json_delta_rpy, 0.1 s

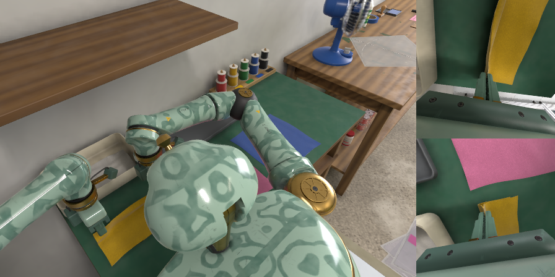R 497 -69 836, -10 0 -100, -100 0 10, 3. L 495 116 837, -9 0 -100, -100 0 9, 3. Base. Camera 59 143 1480, 53 -49 -69, -68 -73 0

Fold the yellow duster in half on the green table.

{"right": {"position": {"x": 3.4, "y": 0.4, "z": -4.2}, "grip": 0.03}, "left": {"position": {"x": 3.2, "y": -0.6, "z": -4.2}, "grip": 0.03}}
